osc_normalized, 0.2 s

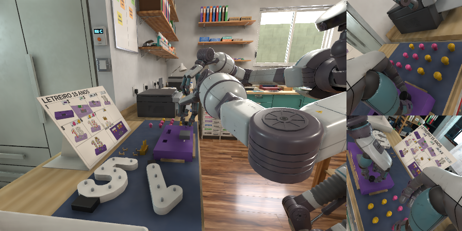R 698 -296 216, 1 0 -100, 77 64 1, 40, tips 22 28 153, 34 88 155, 9 89 155. L 719 -112 89, 8 0 -100, -82 57 -6, 8, tips 22 -38 153, 23 -77 155, 9 -55 84. Base. Camera 683 716 354, 12 -96 -27, -99 -13 0

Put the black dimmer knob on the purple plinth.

[0.000, 0.000, 0.000, 0.000, 0.000, 0.000, 0.33, 0.000, 0.000, 0.000, 0.000, 0.000, 0.000, 0.000, 0.000, 0.000, 0.005, -0.001, -0.051, 0.000, 0.011, 0.000, 1.00, 0.000, 0.000, 0.000, 0.000, 0.000, 0.000, 0.000, 0.000, 0.000, 0.000, 0.000, 0.000]
